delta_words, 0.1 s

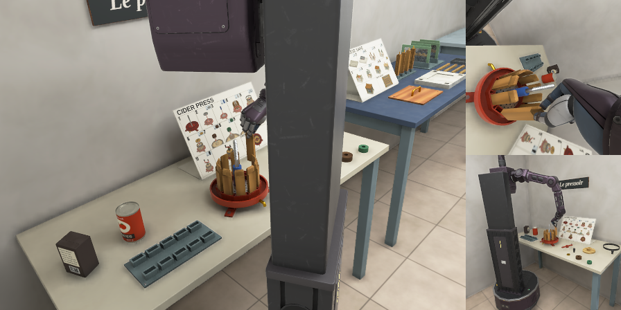R 15 480 1042, -35 91 23, -62 -4 -78, 0, tips 13 30 105, 14 44 106, 6 36 58, -8 34 52, -18 34 46. Base. Camera 670, -4 47 88, 100 8 0

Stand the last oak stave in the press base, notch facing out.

R left 12 down 29 near 5 ccw 5 open 1t501507498i501494498m500500501r500500500l500500500 B500500500
